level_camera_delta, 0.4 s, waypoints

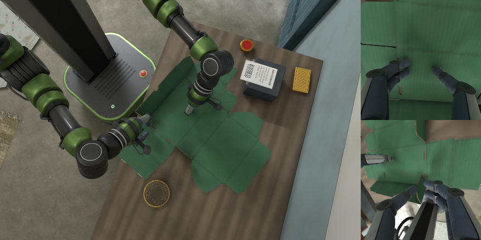R -120 819 146, 27 93 26, -56 37 -74, 13, tips 0 -16 146, 12 15 147, -12 14 147. L 54 910 250, 1 100 -1, -65 0 -76, 46, tips 0 32 145, 12 -31 146, -12 -31 146. Base. Camera 929, -1 98 21, 100 1 0

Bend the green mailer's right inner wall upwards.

R452527405488503507501t500499499i500500499m500500500 L497512503501500501504t500503501i500499500m500497502 B500500500
